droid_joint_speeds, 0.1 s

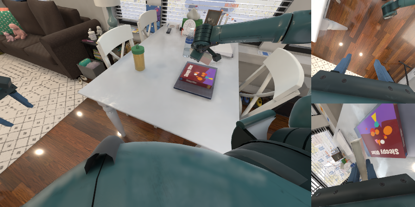R joints 120 59 -130 102 -130 73 -159, 562 -448 183, 53 -55 -65, -27 61 -74, 18. L joints 95 64 -89 98 -87 95 -84, 462 349 156, -1 0 -100, -88 47 0, 68. Torso joints 290. Camera 101 -26 472, 59 -21 -78, -34 -94 0

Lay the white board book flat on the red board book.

[0.01, -0.04, -0.06, -0.16, 0.07, -0.03, -0.37, 1.00, 0.00, 0.00, 0.00, 0.00, 0.00, 0.00, 0.00, 0.38, 0.000]
